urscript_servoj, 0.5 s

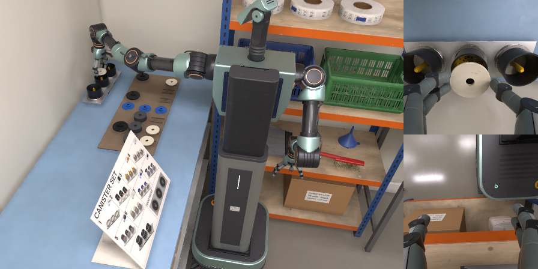R joints -42 5 106 4 -63 -89, 149 -259 580, 1 0 -100, 0 100 0, 126, tips 0 -75 146, 12 74 147, -12 74 147. L joints 39 70 37 43 -93 -54, 354 823 967, 1 12 -99, -100 6 0, 61, tips 0 39 146, 12 -39 147, -12 -39 147. Torso joints 689. Base. Camera -1305 20 2070, 75 10 -66, 17 -99 3
servoj([-0.7345, 0.0883, 1.8433, 0.0771, -1.1020, -1.5455]) # right
rq_move(0) # right
set_thumb([0.000, -0.075, 0.146]) # right
set_index([0.012, 0.074, 0.147]) # right
set_middle([-0.012, 0.074, 0.147]) # right
servoj([0.6856, 1.2137, 0.6386, 0.7501, -1.6296, -0.9397]) # left
rq_move(132) # left
set_thumb([0.000, 0.039, 0.146]) # left
set_index([0.012, -0.039, 0.147]) # left
set_middle([-0.012, -0.039, 0.147]) # left
set_torso([0.689])
set_base([0.000, 0.000, 0.0000])

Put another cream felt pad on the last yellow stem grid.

servoj([0.6742, 1.1902, 0.6024, 0.7457, -1.5823, -0.9487]) # left
rq_move(139) # left
set_thumb([0.000, 0.036, 0.145]) # left
set_index([0.012, -0.036, 0.147]) # left
set_middle([-0.012, -0.038, 0.147]) # left
set_base([0.000, 0.000, -0.0001])
